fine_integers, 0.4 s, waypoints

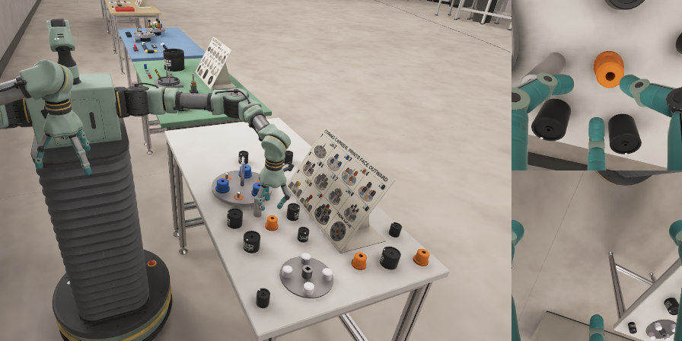R 384 -11 321, 0 0 -100, 0 100 0, 142, tips 0 -82 147, 71 41 147, -71 41 147. L 474 586 97, -1 -1 -100, 63 77 -1, 52, tips 0 34 147, 29 -17 147, -30 -17 147. Base. Camera 1421 105 866, -78 35 -52, 38 93 5
38442,-1081,32077,-47,-31384,8,14210,0,-8183,14668,7075,4075,14673,-7074,4075,14674,47447,58552,9713,-10535,-29543,180,5194,0,3377,14680,2942,-1697,14682,-2956,-1714,14677,0,0,0

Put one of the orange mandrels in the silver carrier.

38344,-1032,32110,-40,-31371,20,14210,0,-8180,14669,7073,4070,14675,-7073,4070,14675,49145,59320,6245,-10575,-29597,9,5169,0,3349,14713,2912,-1741,14696,-2990,-1726,14685,14,9,-2
